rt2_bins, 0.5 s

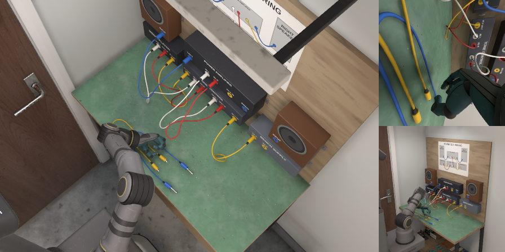R 445 212 37, 2 -68 -73, 100 0 3, 9, tips 15 24 90, 15 55 91, 5 36 62. Base. Camera 158 -264 1593, 26 29 -92, 74 -67 0

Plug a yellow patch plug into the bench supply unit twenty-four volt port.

0 128 128 108 129 127 126 226 128 128 128 128 128 128 128 128 128 128 128 128
